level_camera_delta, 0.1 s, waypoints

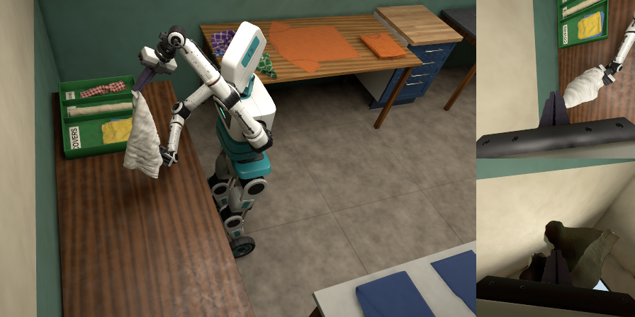R -254 1251 1099, -36 -74 -57, 84 0 -54, 2. L -264 917 1126, -55 83 -11, 74 55 38, 2. Base. Camera 1606, 9 74 66, 99 -12 0

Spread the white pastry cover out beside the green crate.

R500500500500500500498 L500500500499501500499 B500500500
